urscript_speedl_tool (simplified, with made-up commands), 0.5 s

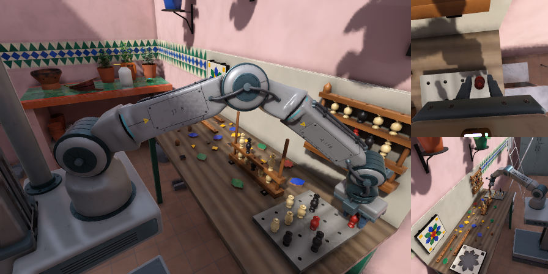R 451 511 436, 30 94 16, 46 0 -89, 35. Base. Camera 564, 0 48 88, 100 -1 0

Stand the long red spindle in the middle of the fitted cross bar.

speedl(in_tool([-0.001, 0.001, 0.002, 0.00, 0.00, 0.00]), a=5)
rq_move(254)
set_base([0.000, 0.000, 0.000])
